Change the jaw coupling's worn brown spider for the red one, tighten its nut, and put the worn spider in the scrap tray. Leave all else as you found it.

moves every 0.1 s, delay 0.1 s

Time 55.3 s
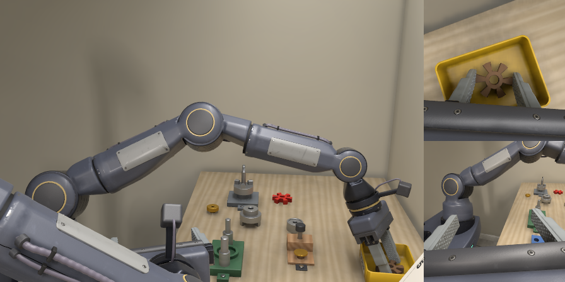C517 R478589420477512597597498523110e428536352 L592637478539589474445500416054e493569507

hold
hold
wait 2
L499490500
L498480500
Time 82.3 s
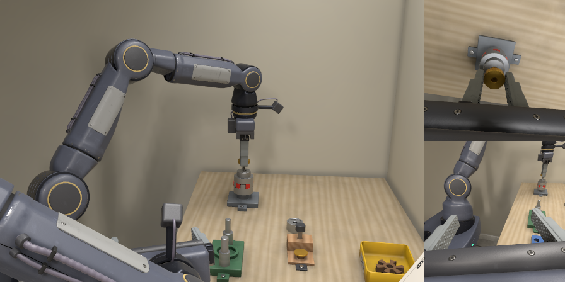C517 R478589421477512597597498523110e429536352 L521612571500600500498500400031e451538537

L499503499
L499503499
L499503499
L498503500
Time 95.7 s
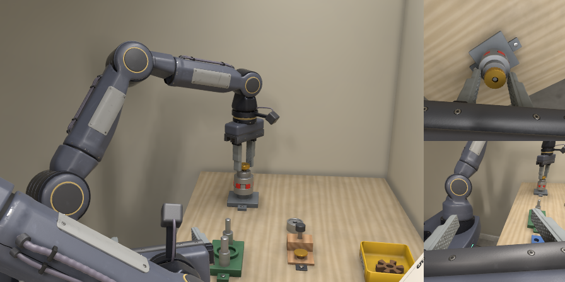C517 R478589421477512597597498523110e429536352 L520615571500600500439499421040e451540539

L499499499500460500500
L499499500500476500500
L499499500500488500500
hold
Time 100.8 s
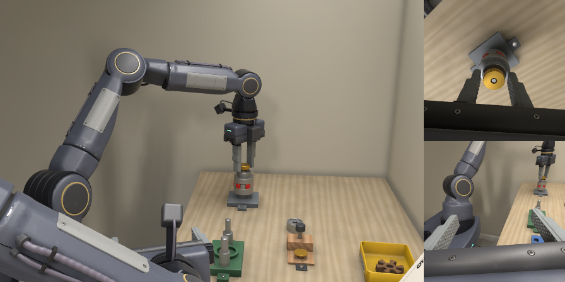C517 R478589421477512597597498523110e429536352 L520615571500600500566500575040e446546550

L500499499501444500500
L499499499501445500500
L498499499500445500500e502497496
L499498500500444500500
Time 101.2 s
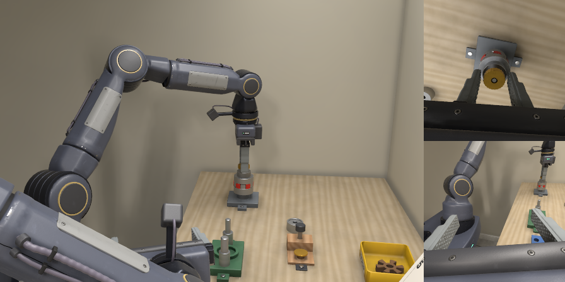C517 R478589421477512597597498523110e429536352 L520616571500600500489500599040e447543546

L499499500500445499500
L499499499500445499500
L499499499500445500500
L499499500500445500500
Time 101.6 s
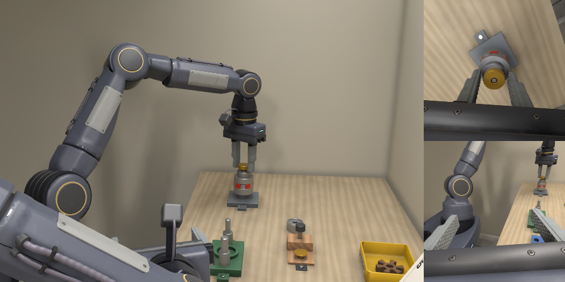C517 R478589421477512597597498523110e429536352 L520615571500600500420500559040e448542544

L499499500500445500500e502499496
L499499499500444500500
L499499499500445500500
L499498499500445499500
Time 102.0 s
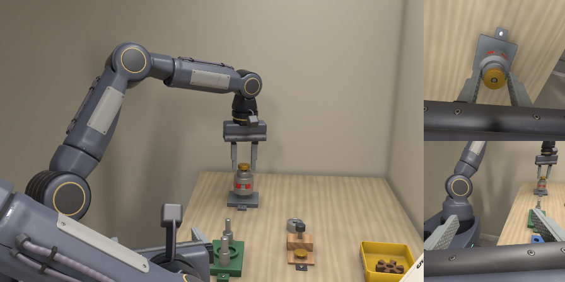C517 R478589421477512597597498523110e429536352 L521616571499600500402499481040e450541542

L499499500500445499500
L499499500500445500500
L499499499500445500500e503499497
L499499499500447500460
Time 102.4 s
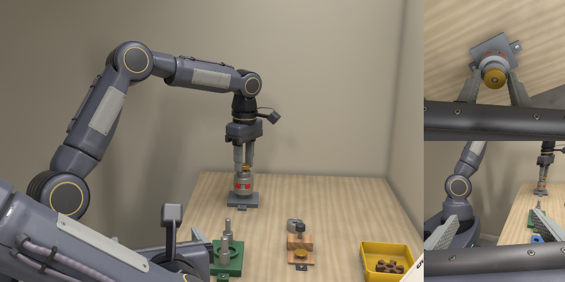C517 R478589421477512597597498523110e429536352 L521615571500600500448500415040e451539539

L498499500500460500500
L499499499500475500500
L499499499500488500500
hold
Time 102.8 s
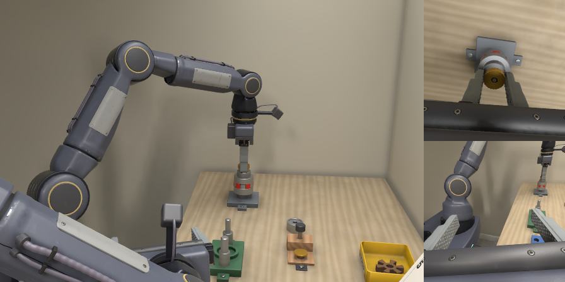C517 R478589421477512597597498523110e429536352 L520615571500600500496500400031e452539537

hold
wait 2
L499499499500512500500
L499499499500525500500
L499499499500539500500
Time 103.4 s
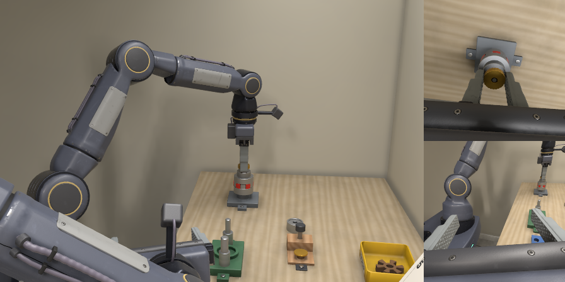C517 R478589421477512597597498523110e429536352 L520615571500600500491500400031e452539537

L499499499500549500500
L499499499500554500500
L499499499500555500500e496504508
L499499499500555500500
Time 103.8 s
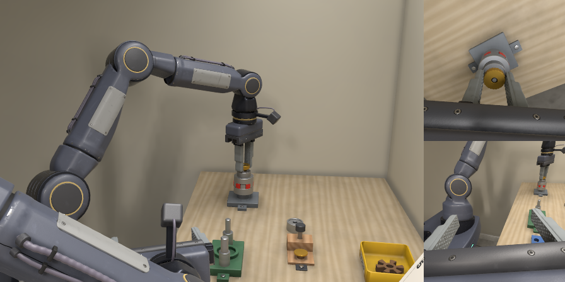C517 R478589421477512597597498523110e429536352 L520615571500600500430500428031e451539539

L499499499500555500500
L499499499500555500500
L499499499500555500500
L499499499500555500500
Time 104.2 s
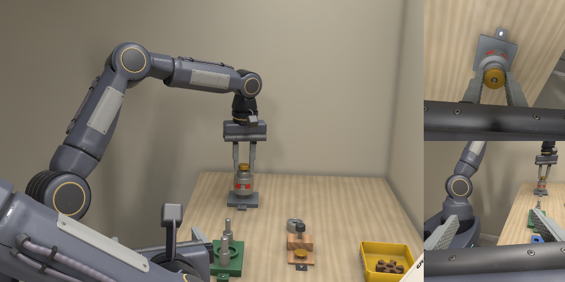C517 R478589421477512597597498523110e429536352 L520615571500600500400500502031e449541542

L499499499500556500500e496505509
L499499499500556500500
L499499499500556500500
L499499499500555500500
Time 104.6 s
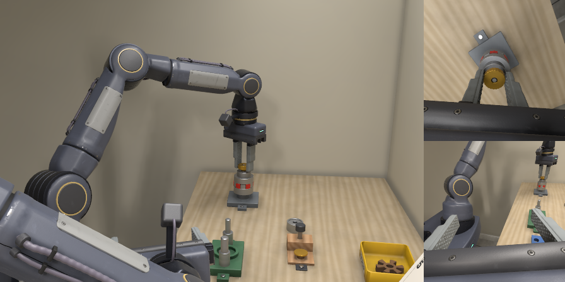C517 R478589421477512597597498523110e429536352 L521616571500600500434500576031e448542545

L499499499500556500500
L499499499500556500500
L499499499500555500500e498506508
L499499499500555500500
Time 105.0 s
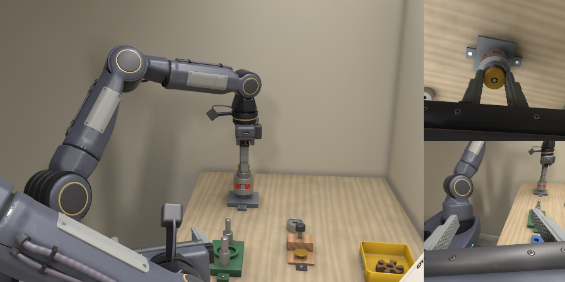C517 R478589421477512597597498523110e429536352 L521616571500600500511500599031e447544547

L499499499500556500500
L499499499500555500500
L499499500500556500500e498507509
L499499500500556500500
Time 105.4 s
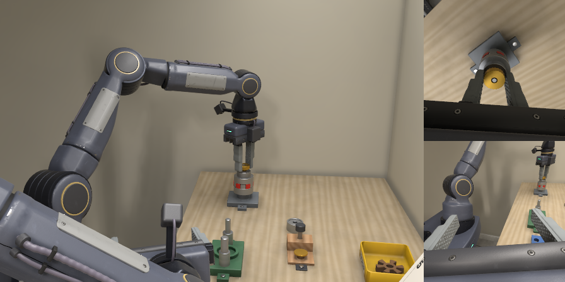C517 R478589421477512597597498523110e429536352 L521616571500600500580500560031e445546550

L499499500500555500500
L499499500500556500500
L499499500500553500510
L499499500500541500509e499507507
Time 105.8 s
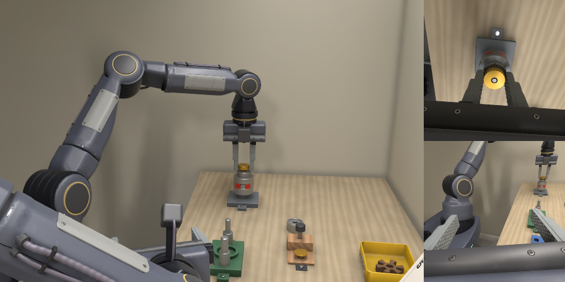C517 R478589420477512597597498523110e429536352 L520616571500600500598500482031e444548553

L499499500500526500500
L499499500500512500500
hold
hold
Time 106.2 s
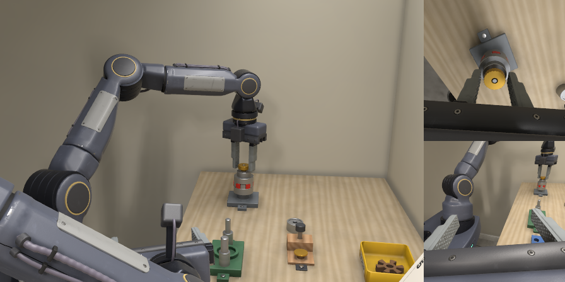C517 R478589421477512597597498523110e429536352 L520616571500600500582500442040e444550555

hold
hold
L499499499500488500500
L499499499500475500500
L499499499501461500500
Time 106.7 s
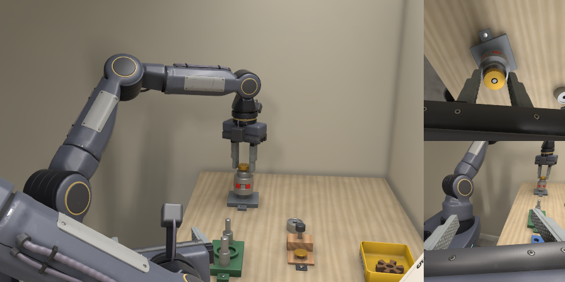C517 R478589421477512597597498523110e429536352 L521616571500600500588500452040e444550555

L498499499501450500500
L499499499500446500500e502496495
L499499500500446500500
L499499500500445500500
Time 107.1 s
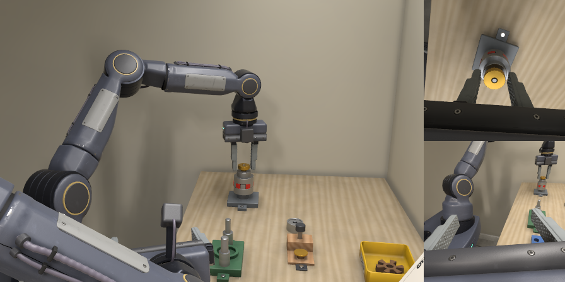C517 R478589420477512597597498523110e429536352 L520616571500600500597500522040e445547552

L499498499500444500500
L499499499500443499500
L499499500500444499500e502497495
L498499500500446500500
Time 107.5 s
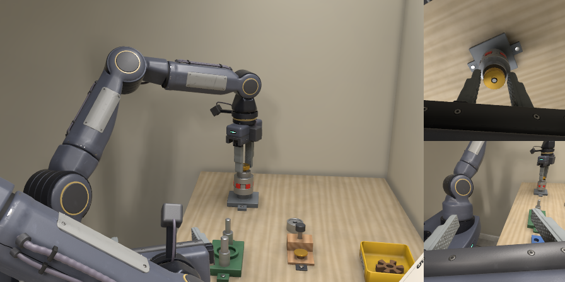C517 R478589421477512597597498523110e429536352 L521616571500600500549500587040e446545549

L498499500500445500500
L499498499500444500500
L499499499500445500500
L499499499500444500500
